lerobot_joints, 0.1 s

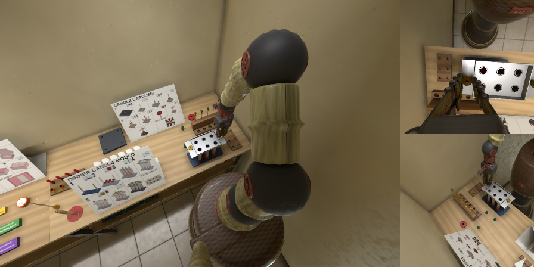R joints 22 2 44 109 0 25 152, 418 -154 1020, 0 0 -100, -11 99 0, 24. Torso joints 371. Base. Camera 36 161 1846, 45 -21 -87, -43 -90 0
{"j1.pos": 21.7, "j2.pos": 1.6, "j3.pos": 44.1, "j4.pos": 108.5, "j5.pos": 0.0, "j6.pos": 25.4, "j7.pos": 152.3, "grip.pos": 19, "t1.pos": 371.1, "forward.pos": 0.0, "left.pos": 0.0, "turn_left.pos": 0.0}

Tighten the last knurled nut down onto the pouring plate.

{"j1.pos": 21.6, "j2.pos": 1.5, "j3.pos": 44.1, "j4.pos": 108.5, "j5.pos": -0.4, "j6.pos": 25.0, "j7.pos": 165.1, "grip.pos": 30, "t1.pos": 371.2, "forward.pos": 0.1, "left.pos": 0.0, "turn_left.pos": 0.0}
